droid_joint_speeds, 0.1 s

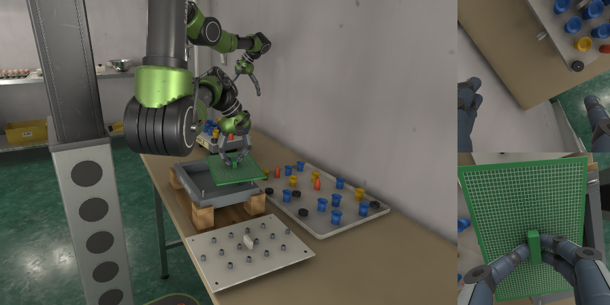R joints -49 -25 123 -35 -82 -114, 284 -73 165, -4 1 -100, -96 29 4, 8, tips 0 -12 145, 12 13 146, -12 13 146. L joints 16 48 39 -35 -109 -61, 648 449 242, 0 1 -100, -77 64 1, 126, tips 0 75 145, 12 -74 147, -12 -74 147. Torso joints 845. Base. Camera -144 -789 535, 46 80 -38, 87 -50 1

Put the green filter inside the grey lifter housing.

[-0.46, 0.17, -0.33, -0.02, 0.11, 0.13, 1.00, 0.000, 0.000, 0.000, 0.000, 0.000, 0.000, 0.000, 0.000, 0.000, 0.00, -0.01, 0.02, 0.00, -0.01, 0.00, 0.00, 0.000, 0.000, 0.000, 0.000, 0.000, 0.000, 0.000, 0.000, 0.000, 0.000, 0.000, 0.000, 0.00]
